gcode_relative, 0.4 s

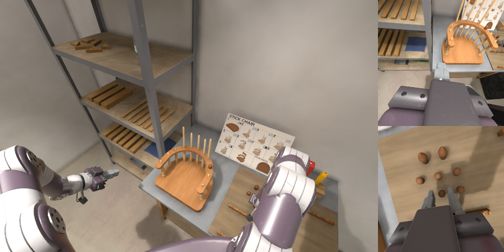R 314 -465 837, 29 -32 -90, -74 -67 0, 34. L 510 223 1074, 50 -65 -57, -81 -59 -3, 0. Base. Camera 23 -18 1774, 71 -16 -69, -22 -98 0

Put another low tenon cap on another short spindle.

T1 G91 G1 X0.5 Y-0.4 Z-24.2
T2 G91 G1 X0.0 Y0.0 Z0.0 A0.0 B0.0 C0.0 S0.4
